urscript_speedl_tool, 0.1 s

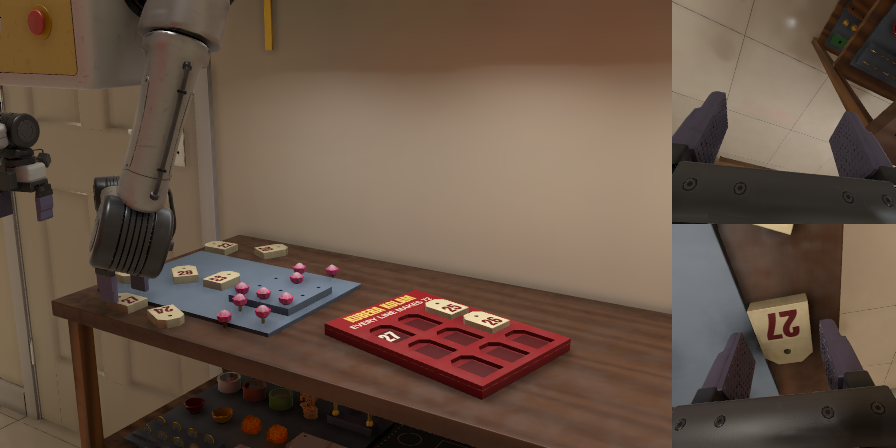R -388 465 1307, 0 100 0, -56 0 -83, 60. L -659 381 1558, 0 100 0, 94 0 -33, 94. Camera 499, 0 26 97, 100 1 0

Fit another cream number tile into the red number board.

speedl(in_tool([0.001, 0.000, 0.031, 0.00, 0.00, 0.00]), a=5) # right
rq_move(148) # right
speedl(in_tool([0.000, 0.000, 0.000, 0.00, 0.00, 0.00]), a=5) # left
rq_move(0) # left
